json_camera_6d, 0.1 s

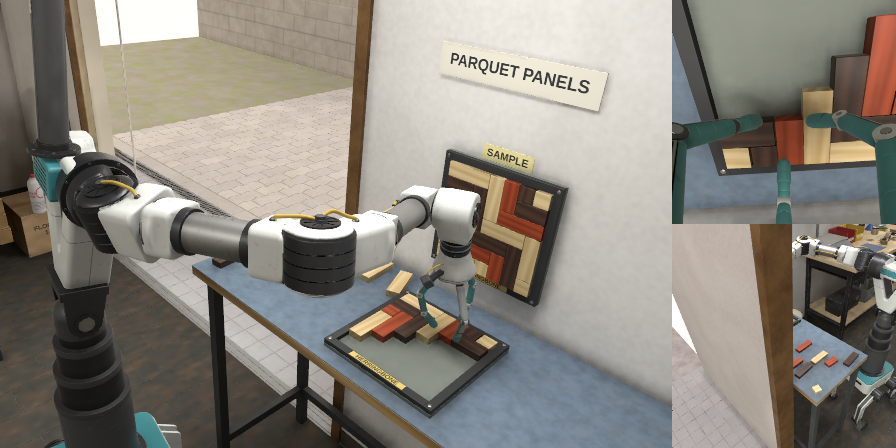R 244 217 1228, 6 83 56, -19 -54 82, 54, tips 0 -33 199, 29 17 199, -29 17 199. Base. Camera 797, 5 -89 -46
{"arm": {"position": [0.244, 0.217, 1.228], "rotation": [-0.980, 0.158, -0.123, -0.190, -0.537, 0.822], "gripper": 0.054, "thumb": [0.000, -0.033, 0.199], "index": [0.029, 0.017, 0.199], "middle": [-0.029, 0.017, 0.199]}, "base": [0.000, 0.000, 0.000]}

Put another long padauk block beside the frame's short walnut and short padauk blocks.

{"arm": {"position": [0.184, 0.191, 1.270], "rotation": [-0.995, 0.085, -0.057, -0.094, -0.527, 0.844], "gripper": 0.054, "thumb": [0.000, -0.033, 0.199], "index": [0.029, 0.017, 0.199], "middle": [-0.029, 0.017, 0.199]}, "base": [0.000, 0.000, 0.000]}
